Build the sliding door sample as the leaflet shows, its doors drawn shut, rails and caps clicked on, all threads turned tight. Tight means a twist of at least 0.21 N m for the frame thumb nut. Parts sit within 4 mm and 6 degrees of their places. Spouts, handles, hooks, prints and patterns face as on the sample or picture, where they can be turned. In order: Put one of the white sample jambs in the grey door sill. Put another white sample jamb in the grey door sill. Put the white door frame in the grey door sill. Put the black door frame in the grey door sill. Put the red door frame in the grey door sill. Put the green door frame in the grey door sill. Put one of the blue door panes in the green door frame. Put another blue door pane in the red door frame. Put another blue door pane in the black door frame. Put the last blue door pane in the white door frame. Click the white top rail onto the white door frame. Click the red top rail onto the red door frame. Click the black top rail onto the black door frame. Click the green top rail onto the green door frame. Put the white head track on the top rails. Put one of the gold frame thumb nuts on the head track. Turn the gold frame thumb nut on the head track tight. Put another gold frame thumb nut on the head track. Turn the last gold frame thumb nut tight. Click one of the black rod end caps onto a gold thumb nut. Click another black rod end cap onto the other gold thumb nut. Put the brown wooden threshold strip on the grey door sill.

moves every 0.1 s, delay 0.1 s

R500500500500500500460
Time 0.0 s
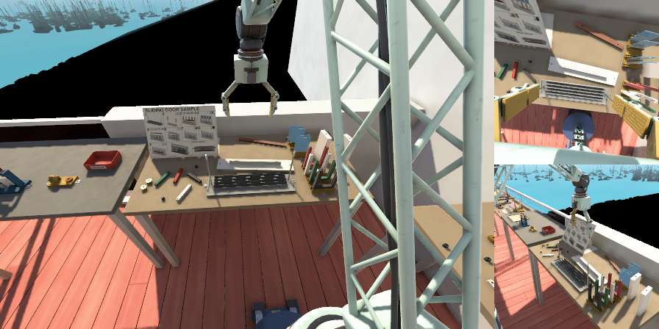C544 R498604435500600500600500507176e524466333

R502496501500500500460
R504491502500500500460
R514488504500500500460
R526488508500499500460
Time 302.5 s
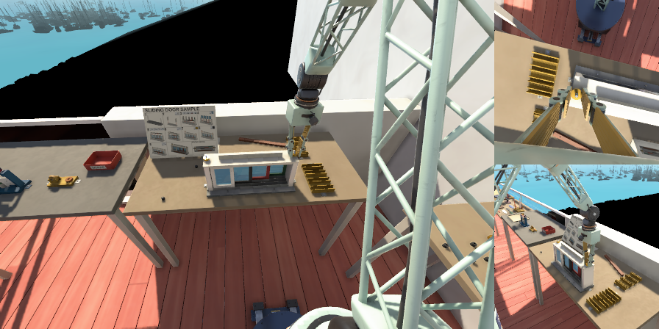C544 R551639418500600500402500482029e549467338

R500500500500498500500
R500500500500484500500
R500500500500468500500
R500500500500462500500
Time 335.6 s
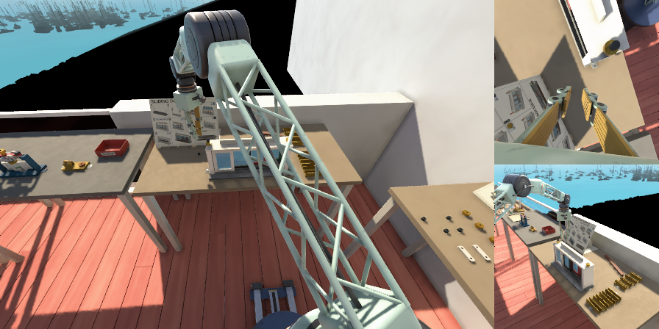C544 R425648465501600498456499410030e478522368

R485549519
R490550513
R494548509
R497538505
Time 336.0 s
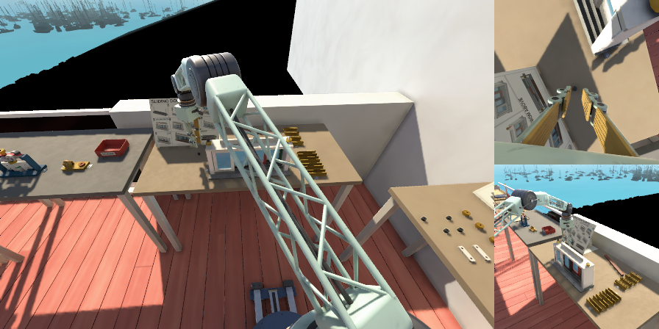C544 R419669472501600498456499410030e473543376

R498528502
R499517500
R500509500
R500503501
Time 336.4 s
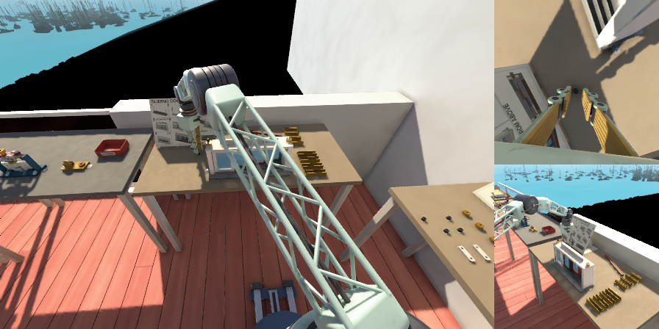C544 R418679473500600499456500410030e471551378

R500502500
hold
hold
hold
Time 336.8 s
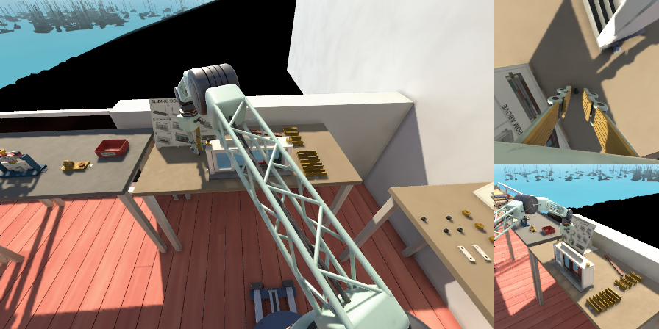C544 R418680473500600500456500410030e471551378

R500504501
R500508501
R500512501
R500512500
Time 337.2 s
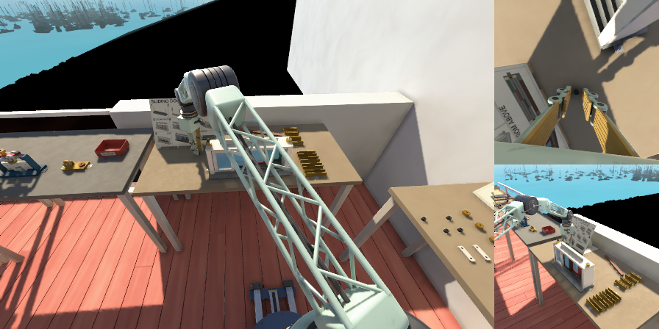C544 R418682473500600500456500410030e471552378

R500510500
R499507500
hold
R500501500
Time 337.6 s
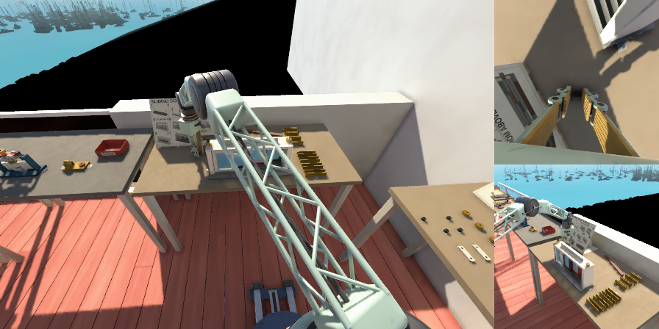C544 R418687474500600500456500410030e471555379

R501500500500500500469
hold
hold
hold
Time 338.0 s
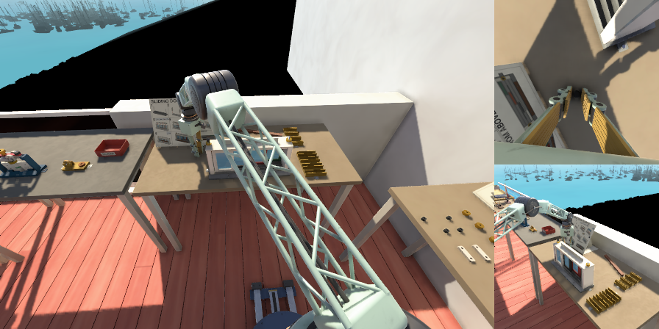C544 R418687474500600500456500410020e471555379

hold
hold
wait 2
R500493500
R501485500
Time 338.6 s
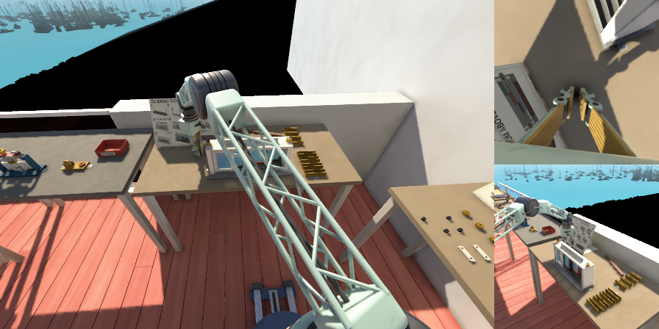C544 R418687474500600500456500410014e471555379

R506473498
R512466497
R520460495
R528460494
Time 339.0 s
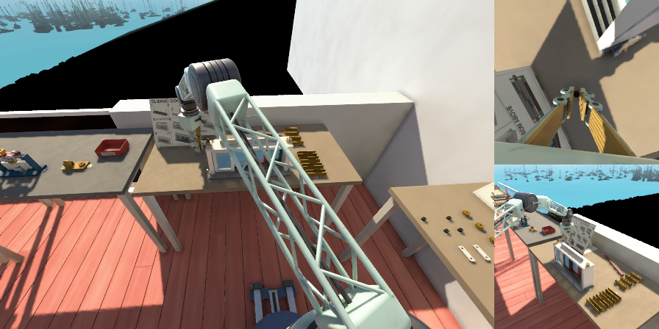C544 R421676473500600501456501410014e473545377

R535462493
R539465492
R542469490
R544471491
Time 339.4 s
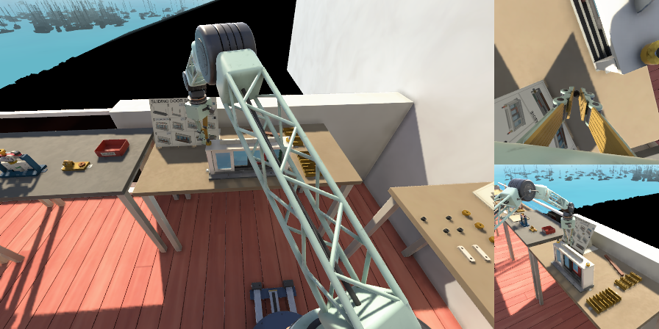C544 R435659470499600501456501410014e483525373

R544473491
R545474490
R546476490
R547477490
